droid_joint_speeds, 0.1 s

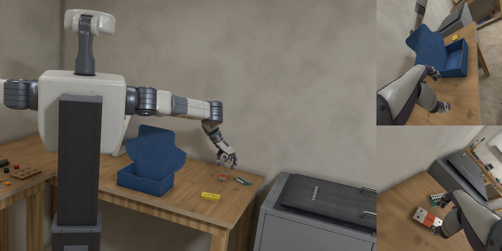R joints 65 68 -92 57 59 -76 116, 447 -715 922, 0 0 -100, -43 -90 0, 56, tips 15 11 124, 24 82 125, 6 82 125, -10 40 67, -21 39 60. L joints 82 27 -112 107 85 -20 -13, 411 -74 978, 1 -21 -98, -1 98 -21, 70, tips 15 -5 125, 24 -89 125, 6 -89 125, -10 -40 66, -21 -39 60. Torso joints 819. Base. Camera -1389 -64 1630, 94 -22 -26, -20 -97 10

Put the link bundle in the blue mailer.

[0.00, 0.01, 0.00, 0.03, -0.01, -0.01, 0.02, 0.42, 0.000, 0.000, 0.000, 0.000, 0.000, 0.000, 0.000, 0.000, 0.000, 0.000, 0.000, 0.000, 0.000, 0.000, 0.000, 0.00, 0.00, 0.00, 0.01, -0.03, 0.00, 0.03, 0.27, 0.000, 0.000, 0.000, 0.000, 0.000, 0.000, 0.000, 0.000, 0.000, 0.000, 0.000, 0.000, 0.000, 0.000, 0.000, 0.000, 0.000, 0.000, 0.00]
